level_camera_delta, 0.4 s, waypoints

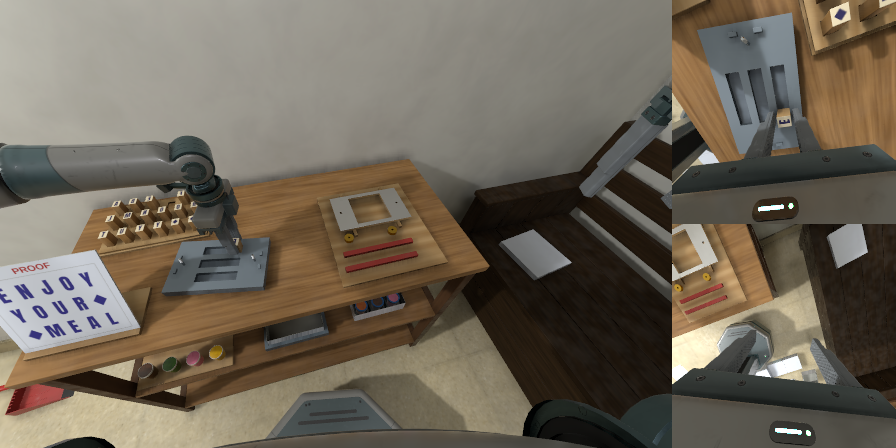R 450 260 285, 0 100 0, 97 0 -23, 102. L -266 537 391, 0 100 0, -7 0 100, 33. Base. Camera 585, 0 76 65, 100 0 0

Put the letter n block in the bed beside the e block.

R500500500 L489464505501499499496 B500500500
